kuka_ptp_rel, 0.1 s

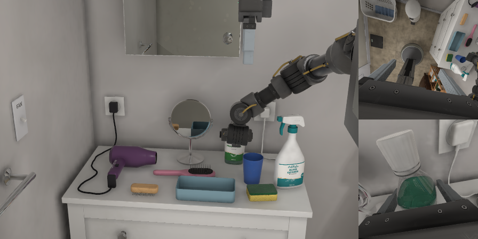R joints 34 62 -68 72 -49 -80 -5, 394 -752 108, 3 -92 -39, -100 -3 0, 92. L joints 155 -8 -116 95 -41 60 -154, 382 -61 586, 0 0 -100, 0 -100 0, 110. Torso joints 919. Camera 412 950 800, 11 -93 -35, -99 -12 0

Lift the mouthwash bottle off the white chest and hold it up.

R: PTP_REL {A1 0.14, A2 -0.07, A3 -0.24, A4 -0.21, A5 0.23, A6 0.12, A7 -0.13}
R: GRIP(89.0)
